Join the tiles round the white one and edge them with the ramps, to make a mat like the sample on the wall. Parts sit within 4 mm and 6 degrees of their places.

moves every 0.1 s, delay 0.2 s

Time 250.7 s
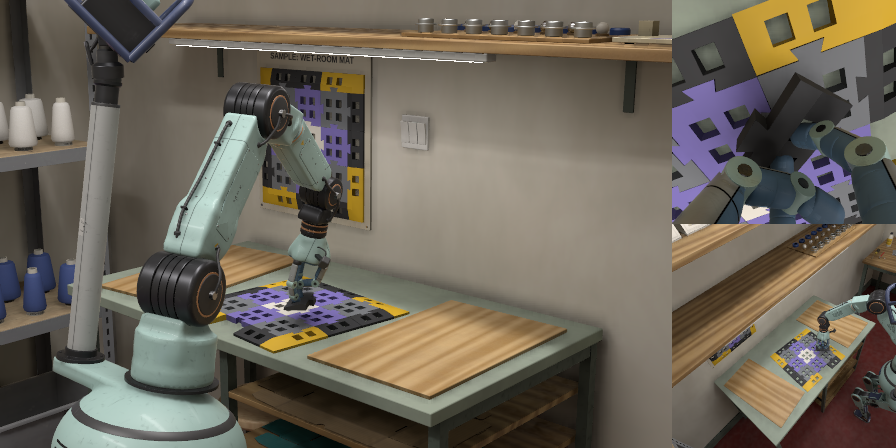C514 R475674785481598501402481502023t500528603i514506647m487506647e460560720

R450507507500469501500
R452508507499471501500
R459507506500475500500
R468507505500480500500
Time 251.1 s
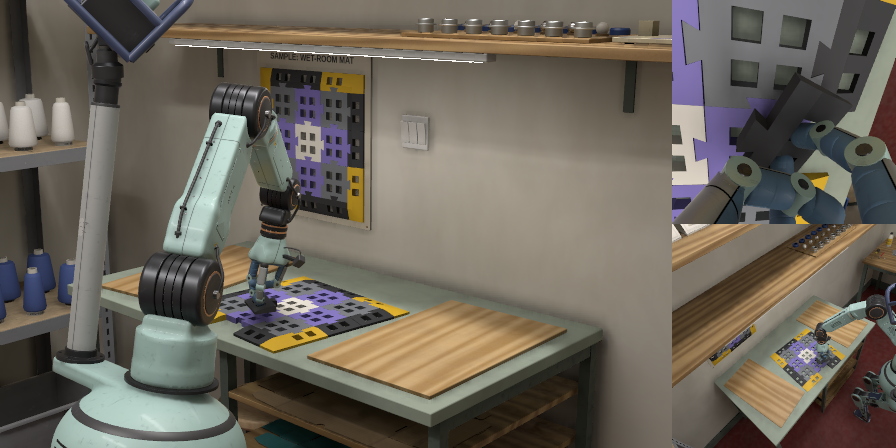C514 R453677788483598491412481457023t500529603i514506647m487506647e452561725

R478507503500486500500
R487507502501491501500
R494504501501496501500
R498501500500499500500
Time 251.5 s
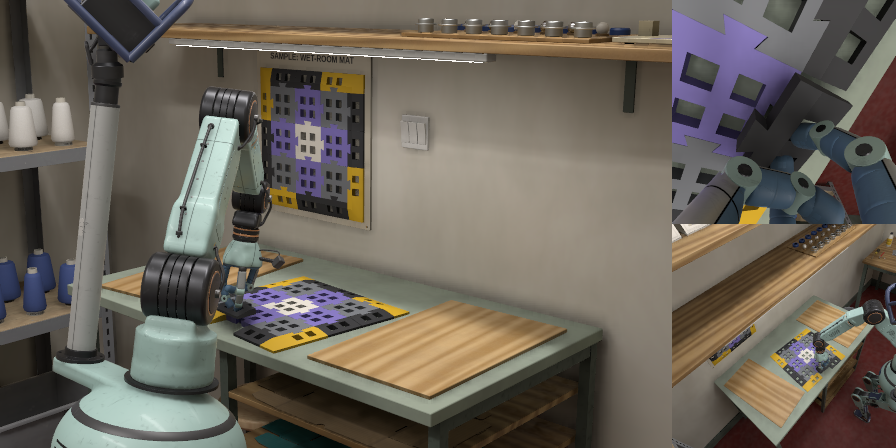C514 R443680790486598488424481438023t500528603i514506647m487506647e447563729

hold
hold
R499502496500499502500
R497505493500498504500
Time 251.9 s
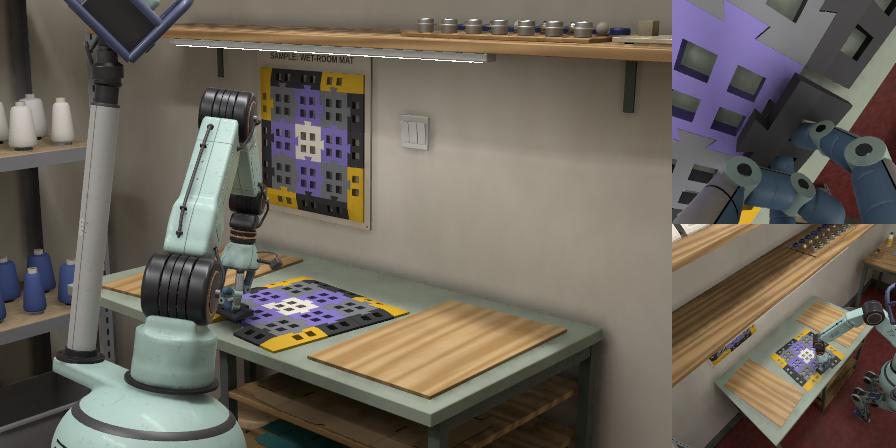C514 R442680790486598488425481437023t500529603i514506647m487506647e447564729

R497505493500498503500
R498504495
R499505498500499501500
R499506500
